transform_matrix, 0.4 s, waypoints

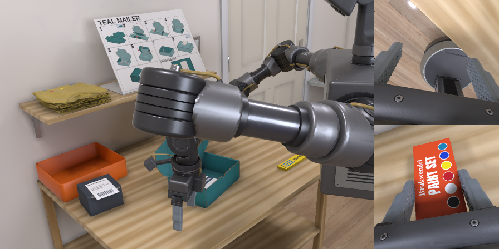R 624 -591 68, 63 -46 -62, -59 -81 0, 60. L 440 244 177, 8 0 -100, 0 -100 0, 91. Camera 161 957 714, 32 -87 -37, -95 -32 -6
right matrix: 0.505 -0.585 0.635 0.624 -0.360 -0.811 -0.462 -0.591 0.785 0.005 -0.620 0.068; gripper: 0.060
left matrix: 0.997 0.002 0.081 0.440 0.002 -1.000 -0.001 0.244 0.081 0.001 -0.997 0.177; gripper: 0.091

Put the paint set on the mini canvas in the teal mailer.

right matrix: 0.690 -0.114 0.715 0.521 -0.079 -0.993 -0.083 -0.491 0.720 0.001 -0.694 0.107; gripper: 0.049
left matrix: 0.997 0.003 0.082 0.440 0.003 -1.000 0.000 0.244 0.082 0.001 -0.997 0.176
